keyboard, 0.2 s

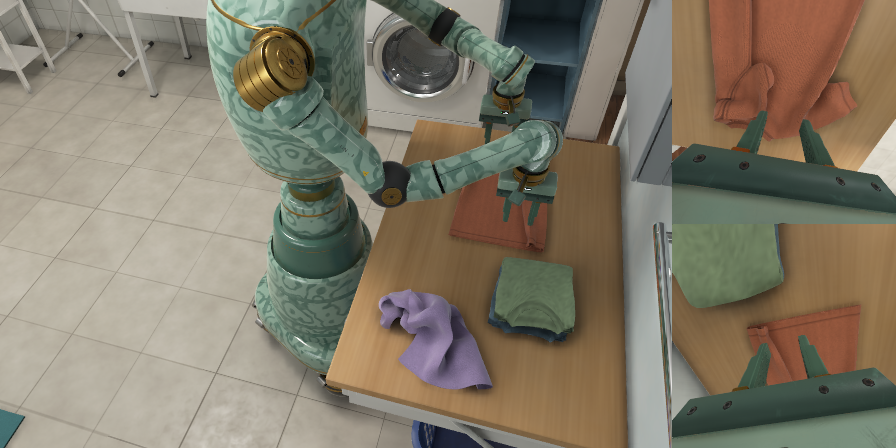R 337 906 841, 0 100 0, -96 0 28, 40. L 344 903 1087, 1 100 -1, -96 1 29, 46. Base. Camera 1790, -5 73 68, 100 6 0

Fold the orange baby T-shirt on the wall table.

R> a16 r13 w5 L> a15 r13 w4
